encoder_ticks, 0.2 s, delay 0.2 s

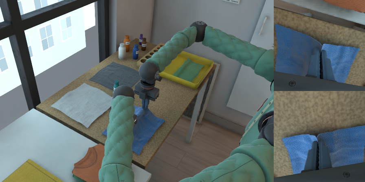R joints 91 22 -92 111 90 -88 -2, 638 94 831, 0 0 -100, -100 -3 0, 2. L joints 88 64 -88 124 88 -90 -29, 631 304 832, 0 0 -100, 100 3 0, 2. Torso joints 503. Base. Camera 225 941 1661, 38 -69 -62, -85 -52 6
3089,2294,997,3312,3073,1051,2022,2,3045,2781,1047,3461,3054,1022,1723,2,503,0,0,2048

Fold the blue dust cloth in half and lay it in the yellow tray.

3116,2294,1020,3312,3109,1028,2021,1,3074,2780,1071,3460,3093,988,1724,0,505,0,0,2048
